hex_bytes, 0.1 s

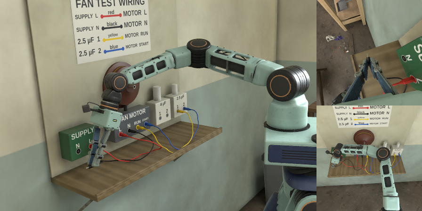R -249 502 1194, -31 91 -27, -73 -4 69, 11. Camera 588, -1 26 97, 100 5 0

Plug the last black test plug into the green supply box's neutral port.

80B80C7DF7AA7F68D5FFF
